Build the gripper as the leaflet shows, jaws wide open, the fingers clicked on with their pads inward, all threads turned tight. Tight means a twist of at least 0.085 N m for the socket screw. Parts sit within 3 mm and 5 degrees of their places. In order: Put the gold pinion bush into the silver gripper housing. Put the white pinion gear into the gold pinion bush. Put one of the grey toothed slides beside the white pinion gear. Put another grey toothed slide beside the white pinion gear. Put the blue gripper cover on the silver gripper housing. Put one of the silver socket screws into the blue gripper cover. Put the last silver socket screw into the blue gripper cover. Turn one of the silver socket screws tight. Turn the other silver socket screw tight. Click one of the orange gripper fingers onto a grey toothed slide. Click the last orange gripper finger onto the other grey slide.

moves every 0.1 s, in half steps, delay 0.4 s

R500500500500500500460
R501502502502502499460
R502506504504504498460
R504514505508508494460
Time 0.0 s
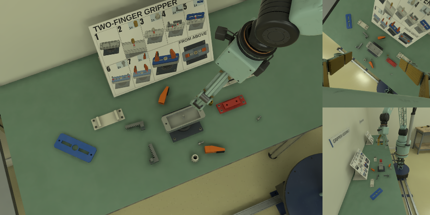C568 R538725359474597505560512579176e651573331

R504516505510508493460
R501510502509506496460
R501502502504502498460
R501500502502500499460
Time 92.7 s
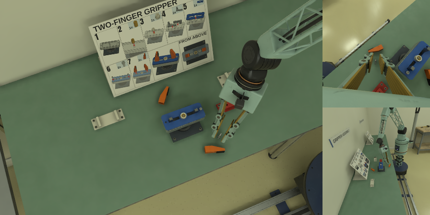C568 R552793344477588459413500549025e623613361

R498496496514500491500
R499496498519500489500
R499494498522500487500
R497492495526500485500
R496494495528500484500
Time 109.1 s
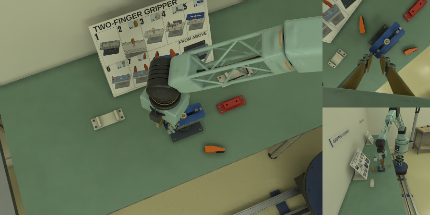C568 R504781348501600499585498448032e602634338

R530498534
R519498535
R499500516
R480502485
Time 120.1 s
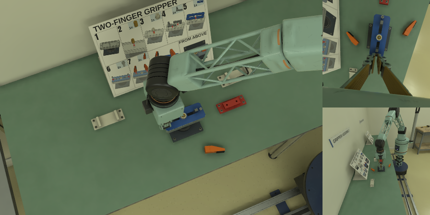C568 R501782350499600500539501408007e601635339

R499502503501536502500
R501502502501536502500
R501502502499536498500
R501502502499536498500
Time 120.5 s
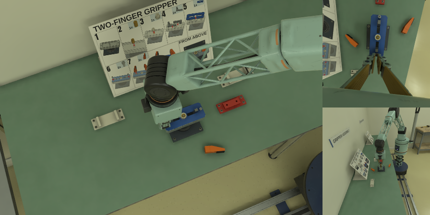C568 R501782350501600500526500403007e600636339

R501502502500534500500
R501502502501522502500
R500502500
hold
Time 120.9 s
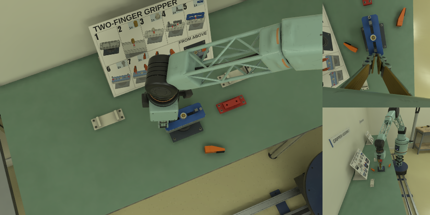C568 R501782351500600500503500400008e601635339

hold
R500500500
hold
hold
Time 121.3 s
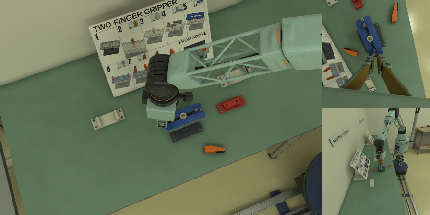C568 R501782352500600501488501401008e601635339

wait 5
R500500500500500500510
R500500500500500500509
hold
hold
R500500500500496500500
R499500498500484500500
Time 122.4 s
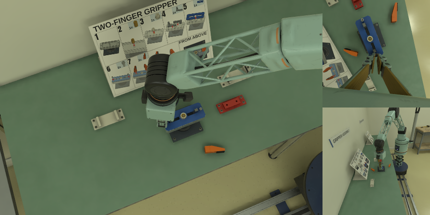C568 R501782352500600500488500401008e601635339

R500502496500470500500
R500502496500462500500
R500500496500462500500
R500500496500462500500
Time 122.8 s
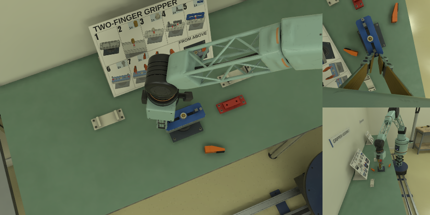C568 R501782351500600500490500400017e601635339

R502500495500462500500
R503500496500462500500
R501500497500462500500
R501500497500462500500
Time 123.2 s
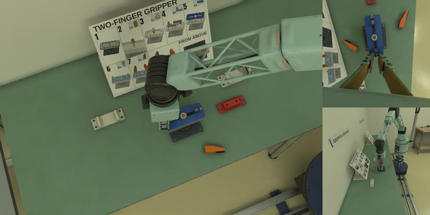C568 R501783351500600500517500402017e601635339

R502502495499462498500
R503500496499462498500
R503500496500464500515
R503500496500462500500
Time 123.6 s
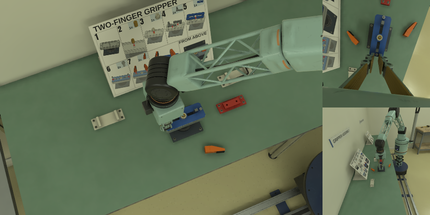C568 R501782350500600500548500412017e601635338

R503500496500462500500
R501502497500462500500
R505502496500466500500
R508500494499480498500
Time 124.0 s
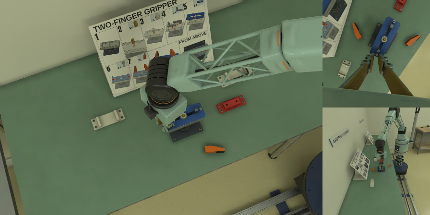C568 R502782349500600500571500430019e601635338

R512498492498494496500
R514496489
R519498493
R524500517
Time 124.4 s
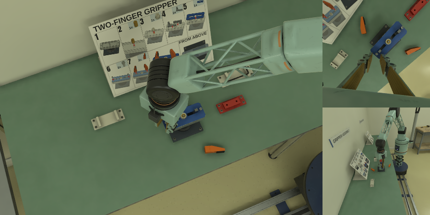C568 R503782348500600500585500447032e601634338

R529500537
R519498535
R499502516
R480502485
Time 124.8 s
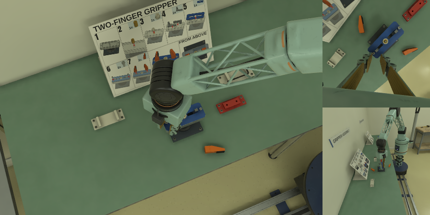C568 R506782348500600500586500449034e603631337

R474502464
R490500467
R512500488
R524498517
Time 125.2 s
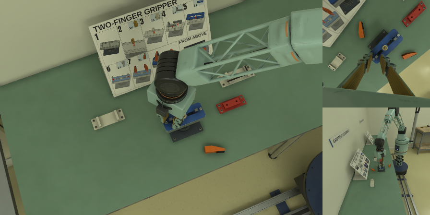C568 R507782352500600499586499448032e604631340

R529500537
R519500535
R498500514
R478502482
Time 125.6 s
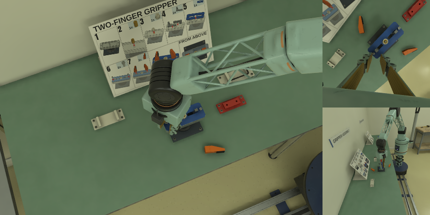C568 R505782347501600500586499448034e602633337

R473502467500500500485
R478502477501500502500
R487506500502500504500
hold
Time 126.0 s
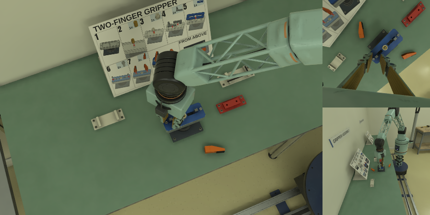C568 R507782352501600499585498448032e604631340

hold
hold
R500500500500500500483
hold
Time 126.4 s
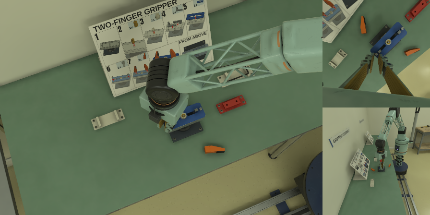C568 R503783348501600500586499448017e601634338

R500502500
hold
R500500500500504500500
R500502500500516500500
